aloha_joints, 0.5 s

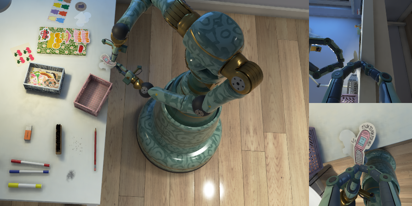R joints -29 49 24 136 -126 88 -8, 247 -299 36, 21 7 -98, -85 -47 -22, 0, tips 0 -6 95, 0 2 93. L joints 22 -8 -70 66 -45 20 55, 245 -289 1, 11 -99 0, 0 0 -100, 0, tips 0 4 96, 0 -2 95. Torso joints 303. Camera 865 349 1669, -34 -22 -91, -72 68 11
[0.382, -0.145, -1.218, 1.150, -0.792, 0.346, 0.964, 0.00, 0.000, 0.004, 0.096, 0.000, -0.002, 0.095, -0.509, 0.851, 0.421, 2.373, -2.207, 1.537, -0.135, 0.00, 0.000, -0.006, 0.095, 0.000, 0.002, 0.093, 0.303]

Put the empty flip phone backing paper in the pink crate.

[0.382, -0.146, -1.217, 1.148, -0.791, 0.347, 0.964, 0.00, 0.000, -0.008, 0.088, 0.000, 0.013, 0.086, -0.716, 0.538, 0.620, 2.419, -2.218, 1.198, -0.340, 0.09, 0.000, -0.010, 0.096, 0.000, 0.010, 0.097, 0.303]
